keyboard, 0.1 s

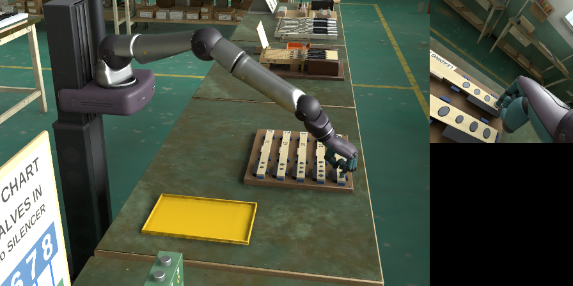R 375 756 1401, 1 100 0, 98 -1 -18, 0, tips 21 44 80, 17 49 125, 6 43 75, -10 40 66, -22 39 59. Base. Camera 1621, 0 42 91, 100 0 0

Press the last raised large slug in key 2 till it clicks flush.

> r3 index 0 -2 -1
